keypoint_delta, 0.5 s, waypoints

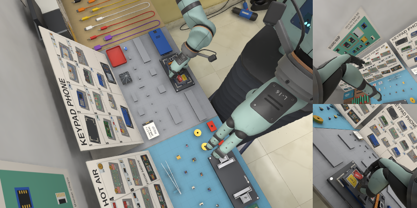R 75 775 402, 2 100 -4, -85 -1 -52, 3, tips 15 27 91, 15 50 92, 6 36 61. L 119 336 83, 0 100 0, 71 0 70, 81, tips 13 10 103, 18 -89 104, 3 -90 105. Base. Camera 799, -1 94 34, 100 1 0

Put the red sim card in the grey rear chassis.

R509497481484499525488499537t500501500i500500499m500500501 L500500500
